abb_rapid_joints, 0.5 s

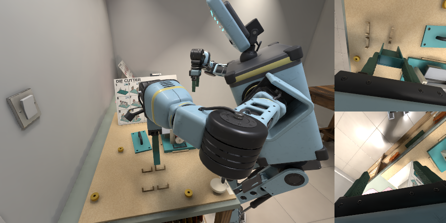R joints 107 46 -57 127 -79 115 -98, 383 -202 1041, 0 0 -100, 0 100 0, 110. L joints 146 74 -113 119 99 -91 -109, 415 378 990, 0 0 -100, 47 -88 0, 55. Torso joints 407. Base. Camera 188 816 1359, 33 -84 -43, -93 -36 -3
T_ROB_R: MoveAbsJ [107.5,45.5,-57.0,126.7,-78.9,114.8,-98.2], vmax, fine, tool0;
T_ROB_R: g_MoveTo 110.0;
T_ROB_L: MoveAbsJ [146.0,74.5,-112.7,118.7,99.4,-91.3,-109.1], vmax, fine, tool0;
T_ROB_L: g_MoveTo 55.3;
Set_torso [407.0];
Set_base [0.0,0.0,0.0];

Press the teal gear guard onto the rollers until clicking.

T_ROB_L: MoveAbsJ [143.9,69.2,-109.0,129.4,101.5,-89.1,-137.9], vmax, fine, tool0;
T_ROB_L: g_MoveTo 43.2;
Set_base [0.1,-0.1,0.0];
